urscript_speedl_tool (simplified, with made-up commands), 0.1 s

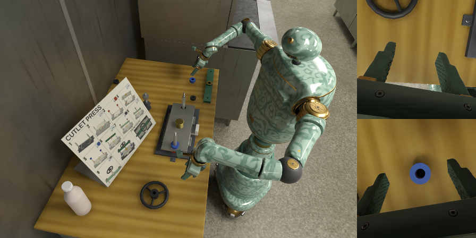R 132 1000 1314, -45 89 8, 16 0 99, 84. L 60 931 505, -33 94 9, 28 1 96, 58. Base. Camera 2051, 2 76 65, 100 -3 0

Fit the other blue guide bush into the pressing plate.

right: speedl(in_tool([-0.039, -0.006, 0.062, 0.00, 0.00, 0.00]), a=5)
right: rq_move(79)
left: speedl(in_tool([0.000, 0.000, 0.000, 0.00, 0.00, 0.00]), a=5)
left: rq_move(120)
set_base([0.000, 0.000, 0.00])
